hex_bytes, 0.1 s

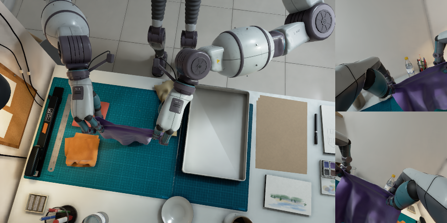R -220 795 190, 16 90 -39, -10 -38 -92, 0, tips 23 48 154, 30 65 156, 6 60 154. L -24 785 161, -29 90 -33, 13 38 92, 0, tips 21 -49 154, 30 -64 155, 6 -62 155. Base. Camera 1038, 1 96 29, 100 -1 0

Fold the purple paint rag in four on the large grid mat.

8107D67BE7CF7F57F2FFF8008008008008008008008008008128307B68297E180EFFF800800800800800800800800800800800800
